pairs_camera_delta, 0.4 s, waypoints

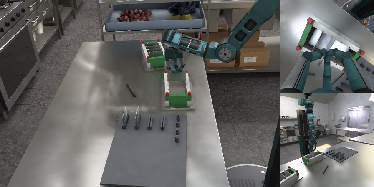R 192 -119 1636, 23 77 59, -3 61 -79, 0, tips 0 -10 153, 6 4 150, -6 3 151. Base. Camera 953, -6 -83 -55

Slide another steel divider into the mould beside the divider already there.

position x=+0 y=+4 z=+2 rotation rx=+0.0 ry=+0.0 rz=+0.0 thumb thumb_x=+0 thumb_y=+15 thumb_z=-9 index index_x=-13 index_y=-7 index_z=-8 middle middle_x=+15 middle_y=-9 middle_z=-11 | base forward=+0 left=+0 turn_left=+0.0
